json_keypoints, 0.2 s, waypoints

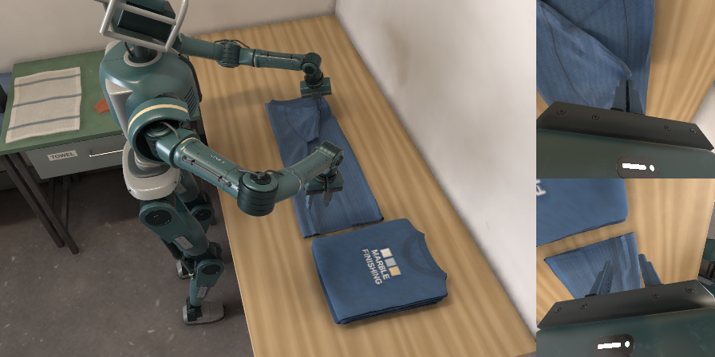R 446 -315 953, -11 -1 -99, -99 1 11, 44. L 605 176 890, 18 0 -98, 95 -26 18, 2. Base. Camera 129 -1148 2114, 13 64 -76, 97 -23 -3
{"right": {"points": [459.1, -313.4, 1072.3, 477.7, -314.9, 949.5, 414.1, -314.1, 956.5]}, "left": {"points": [583.1, 175.0, 1008.1, 615.9, 172.6, 892.2, 594.6, 178.4, 888.2]}, "base": [0.0, 0.0, 0.000]}

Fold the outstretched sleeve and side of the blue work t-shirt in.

{"right": {"points": [459.2, -313.3, 1072.0, 477.9, -315.0, 949.2, 414.2, -314.2, 956.2]}, "left": {"points": [588.2, 176.9, 994.3, 623.8, 175.8, 879.2, 604.5, 178.9, 875.0]}, "base": [0.1, 0.0, 0.000]}
